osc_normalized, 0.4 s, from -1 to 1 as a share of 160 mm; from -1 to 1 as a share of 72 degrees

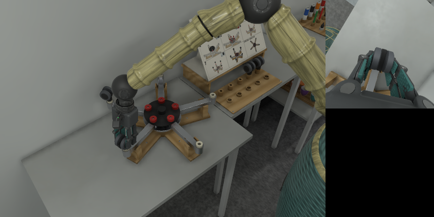R 752 139 148, 0 18 -98, 100 0 0, 41. Camera 192 629 1033, 43 -56 -71, -82 -57 -4

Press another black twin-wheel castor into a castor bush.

[0.003, 0.004, -0.054, 0.000, 0.000, 0.000, 0.44]
